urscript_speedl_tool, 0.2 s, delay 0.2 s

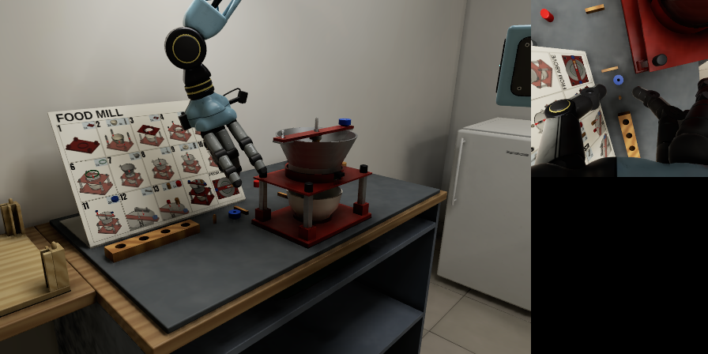R -87 248 896, 28 95 14, 46 -1 -89, 44, tips 0 -35 176, 30 124 157, 0 33 178, -30 124 157. Base. Camera 393, 0 29 96, 100 0 0

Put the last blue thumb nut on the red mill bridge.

speedl(in_tool([-0.035, 0.002, 0.118, 0.00, 0.00, 0.00]), a=5)
rq_move(181)
set_thumb([0.000, 0.000, 0.000])
set_index([0.000, 0.000, 0.000])
set_middle([0.000, 0.000, 0.000])
set_ring([0.000, 0.000, 0.000])
set_base([0.000, 0.000, 0.00])
